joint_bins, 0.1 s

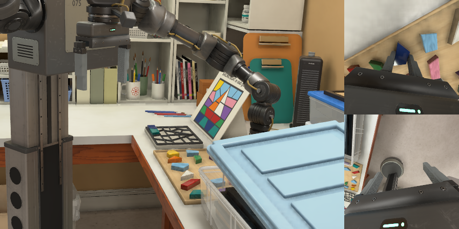R joints 133 39 -128 102 -75 30 146, 512 -348 468, 0 0 -100, 0 -100 0, 110. L joints 50 50 -75 65 -64 -15 -72, 485 486 29, 0 0 -100, 17 -98 0, 34. Torso joints 881. Base. Camera 1233 -1108 673, -56 79 -25, 81 59 5

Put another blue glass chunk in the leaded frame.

128 128 128 128 128 128 128 255 128 129 128 130 127 128 129 0 128 128 128 128
